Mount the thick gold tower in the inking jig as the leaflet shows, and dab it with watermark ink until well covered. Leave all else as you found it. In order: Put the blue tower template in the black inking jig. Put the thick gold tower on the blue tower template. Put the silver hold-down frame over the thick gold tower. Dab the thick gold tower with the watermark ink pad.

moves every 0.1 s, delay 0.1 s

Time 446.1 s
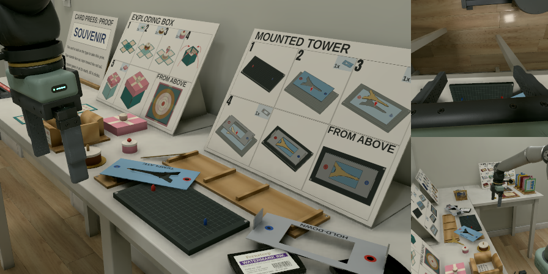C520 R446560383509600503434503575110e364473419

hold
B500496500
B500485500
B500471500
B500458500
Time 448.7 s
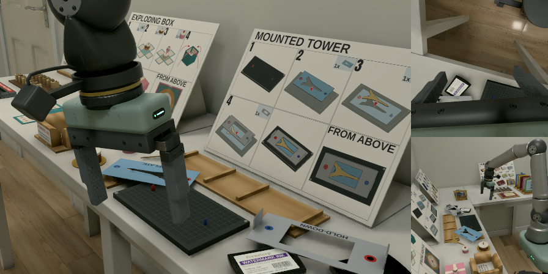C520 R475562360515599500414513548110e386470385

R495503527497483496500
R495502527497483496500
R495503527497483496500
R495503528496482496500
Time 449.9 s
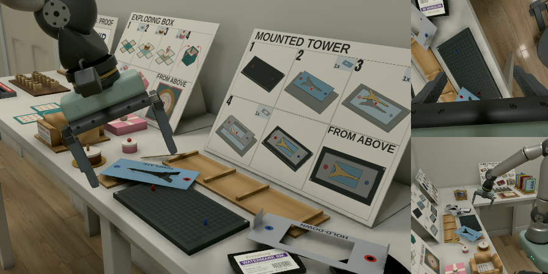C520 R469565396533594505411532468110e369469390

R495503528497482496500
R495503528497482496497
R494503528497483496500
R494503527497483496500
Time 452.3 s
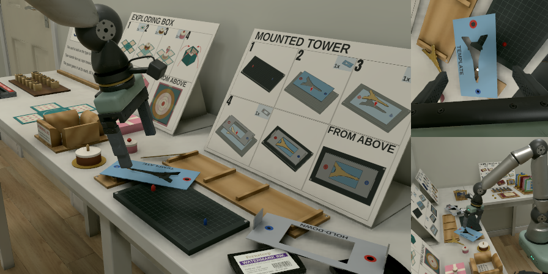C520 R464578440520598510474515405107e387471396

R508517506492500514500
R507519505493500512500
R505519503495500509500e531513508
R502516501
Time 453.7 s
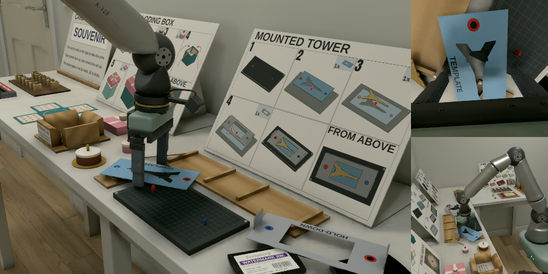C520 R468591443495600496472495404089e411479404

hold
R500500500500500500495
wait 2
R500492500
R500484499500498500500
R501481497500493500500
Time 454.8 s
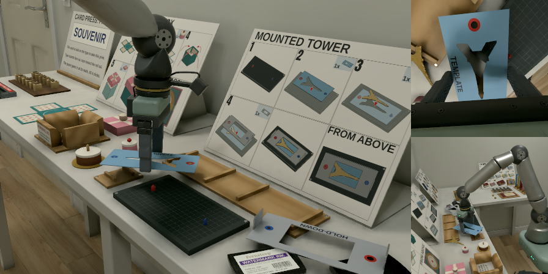C520 R469583441496600496493495400089e407477402

R504499492500482501500
R504499493500482500500
R503499492501482500500
R504499492501482500500
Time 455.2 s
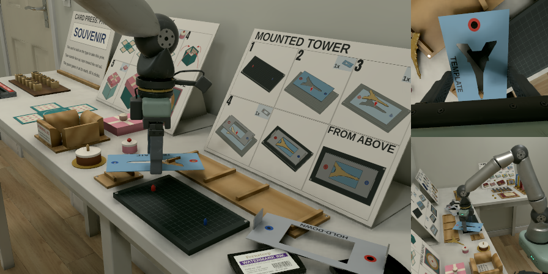C520 R471583437496600496521496402089e407477400

R504499492500482500500
R504499493500481500500
R504500492501482500500
R504500492501482500500
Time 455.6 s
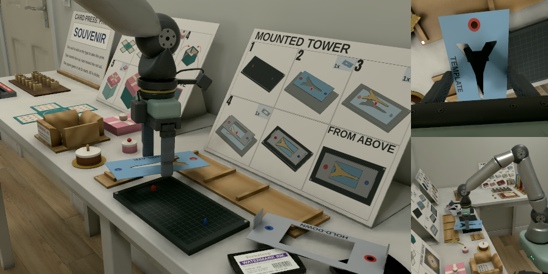C520 R473582434497600495548497412089e407477398

R503500492501482500500
R503500493500482500500
R504500492500482500500
R504500492500482500500
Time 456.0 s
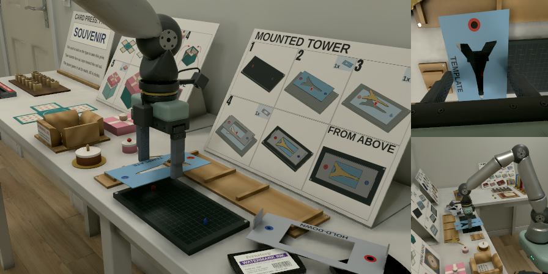C520 R474582430498600496570498429089e407477396

R504500492501482501500
R504501493501482501500
R504501493501482500500e503501492
R503500493500482500500
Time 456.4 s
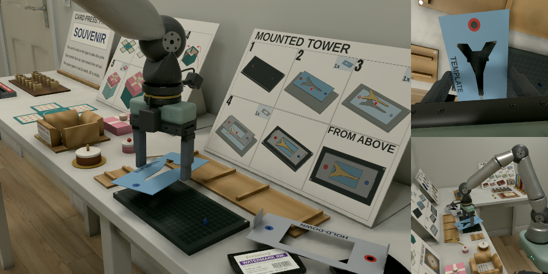C520 R476583427498600496587500451089e408477394

R504500492500482500500
R504501492501482500500
R504500492501482500500
R503500492501482500500
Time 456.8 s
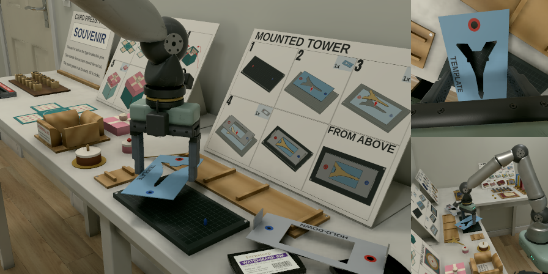C520 R478583424499600497597500477089e409477391

R504501492500482500500
R504501492500482500500
R504500493501482500500
R503500492501482500500
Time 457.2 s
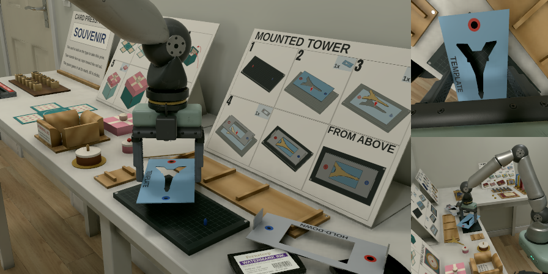C520 R479583420500600498600500505089e410477388

R503501492500482500500
R504501493500482500500
R504500492501482500500
R504500492501481501500
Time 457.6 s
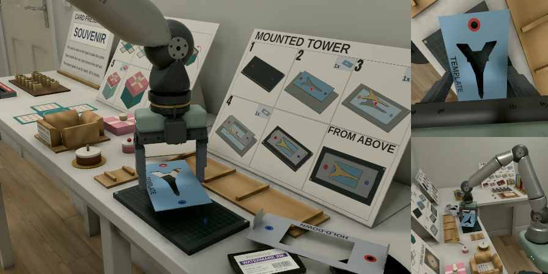C520 R481583417500600498595500532089e410478386

R504501493501482500500
R504502492500482500500
R503503493500483500500
R503508495501488500500
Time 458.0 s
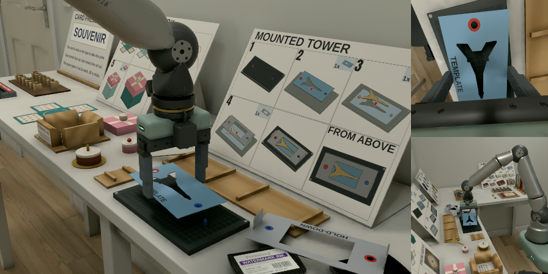C520 R482584413500600499582500557089e411478383

R501512497500494500500
R500509499500498500500
hold
R500500500500500500500
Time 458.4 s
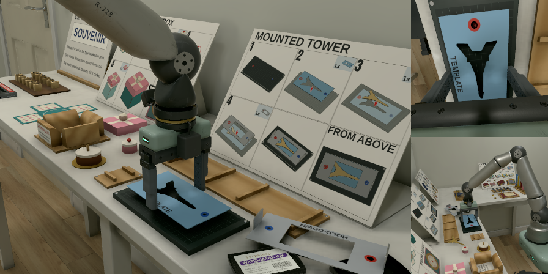C520 R483587412500600500577500564089e414480381

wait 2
R501503499499500501500
R502506499498500501500
R501508500498500501500
R500507501
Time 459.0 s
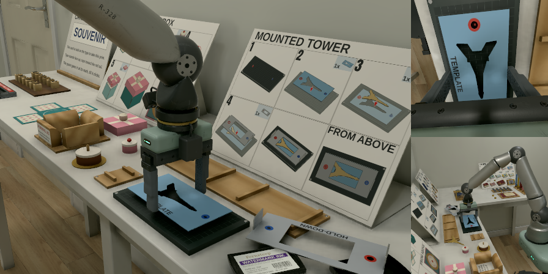C520 R483589412499600498577502564089e415480382

R500504500
hold
R500500500
hold
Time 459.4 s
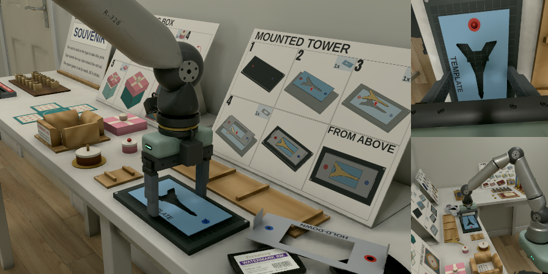C520 R483591412499600497577503564089e417481382

R500500500500500500510
R500500500500500500508
hold
hold
hold
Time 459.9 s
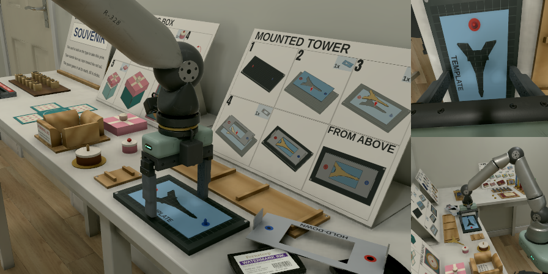C520 R483591412499600497577503564097e417481382

hold
R500492500
R500484502500499500494
R498480511501495498500
R495481521502490496487
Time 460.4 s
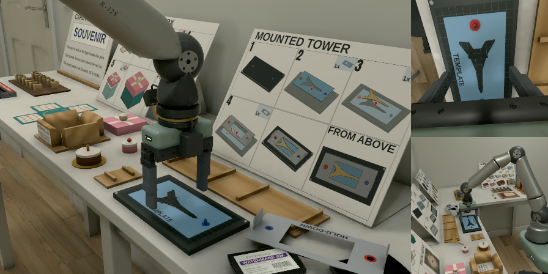C520 R483586413499600498576502566091e415480382

R493488528502487494500e486493504
R492495532502485493491e490495505
R492498533502484493500
R492497534502484493493
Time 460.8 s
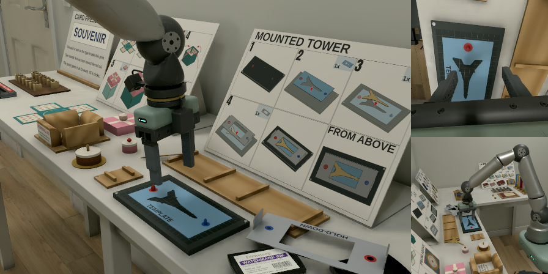C520 R480582426508600501560494580073e409477384

R492498532502485493500
R492498530502485493491
R492498531502485493500
R492498532502485494492
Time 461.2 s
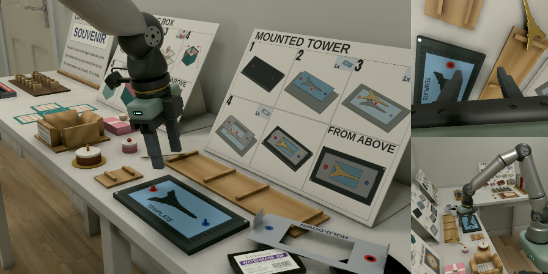C520 R477581440518598507539486591057e406476388

R492497533502485493500
R492497533503485493491
R491497535503484493500
R491498533502485493496
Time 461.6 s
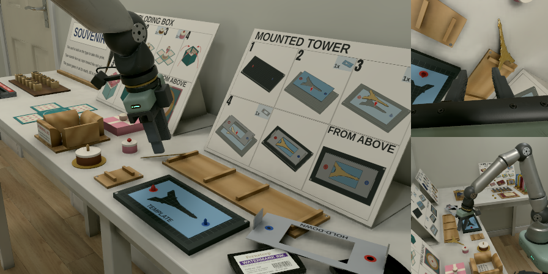C520 R473579454525595516515480597040e405475390

R492498527502487494500
R495498518501491496500
R498499509
R499500503501499500500
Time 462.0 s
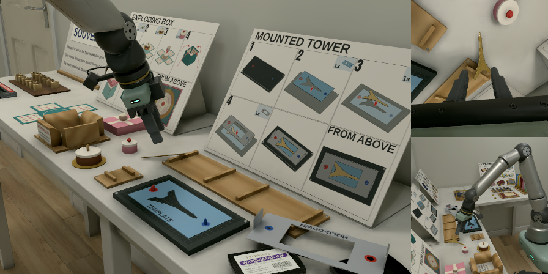C520 R470579465530593522497478598036e405475393

hold
hold
hold
hold
R502502501496501502500
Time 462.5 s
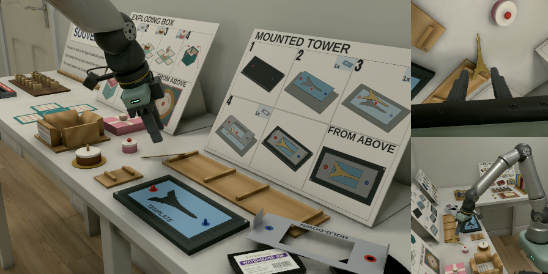C520 R470579465529593523497477597036e405475393

R504504502492501504500
R505507504489502506500
R505507504486503507500
R506507504485503507500
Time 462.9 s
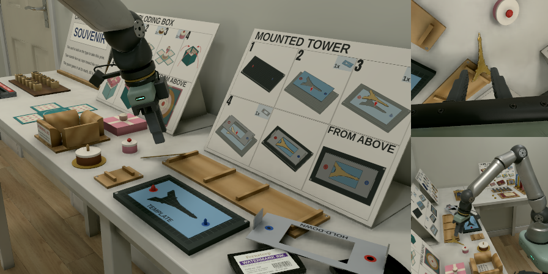C520 R472580466524596512499487599036e411478396

R506507504486503508500
R505507504486503508500
R505507504485502508500
R505506505485502507500
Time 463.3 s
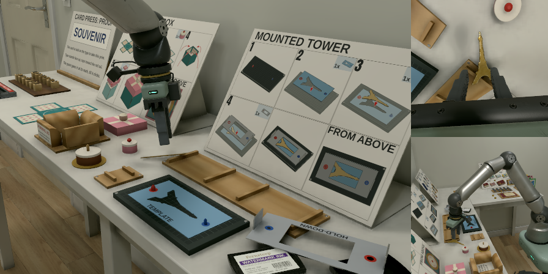C520 R474583467513599490504510599036e423486404

R506507504486503507503
R505510502488503506500
R503513499491502505500
R501513497495501503500
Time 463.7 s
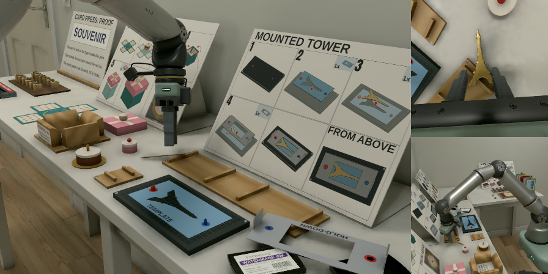C520 R476587469501595469506530595039e433496415

R500511497
R500506498
hold
hold
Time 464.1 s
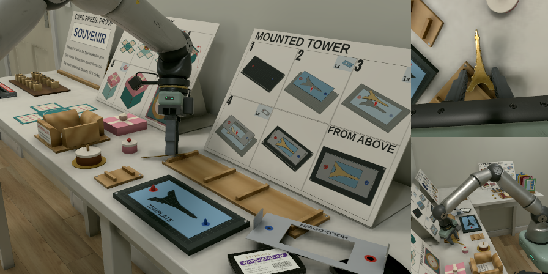C520 R477591468498594465506535594039e435500417

R500500500500500500497
hold
R500500500500500500497
hold
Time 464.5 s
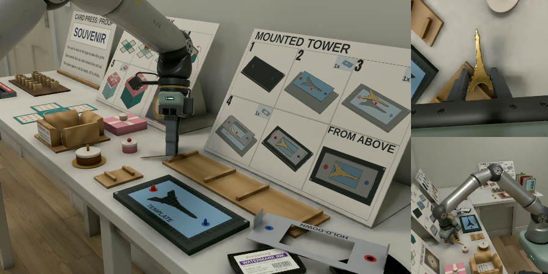C520 R477591468498594465506535594036e435500417

R500500500500500500497
hold
hold
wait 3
R500492500
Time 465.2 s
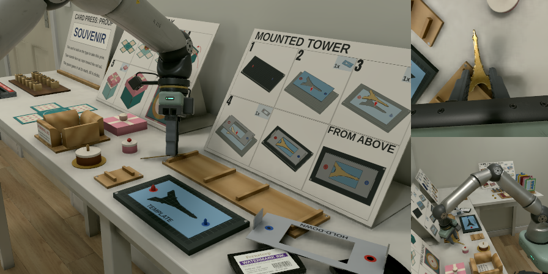C520 R477591468498594465506535594031e435500417

R500483499
R500479496501505499497
R500480493501511499500
R500487491501515500497e499496490
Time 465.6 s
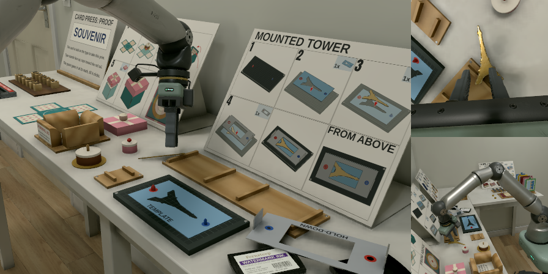C520 R477585467498594466509534594027e433497416

R500495491501515500500
R500499494501508500497
R499499499500502500500
R500500500500500500497
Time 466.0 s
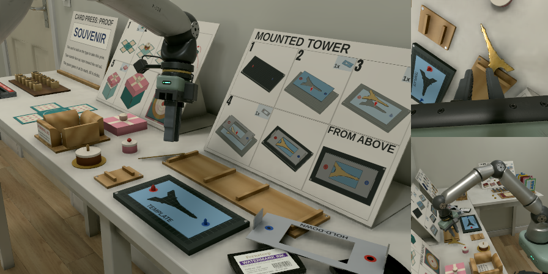C520 R477582464492595468526532591021e433495412

hold
R500500500500500500497
hold
R500500500500500500497
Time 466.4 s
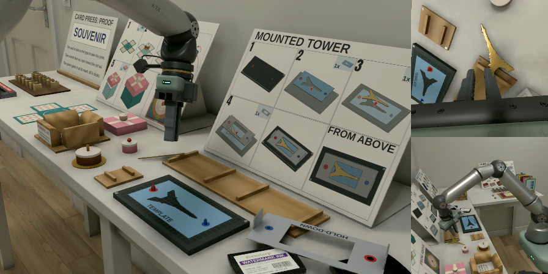C520 R477582464492595468526532591015e433495412

hold
R500500500500500500497
R500500500
R500500500500500500497
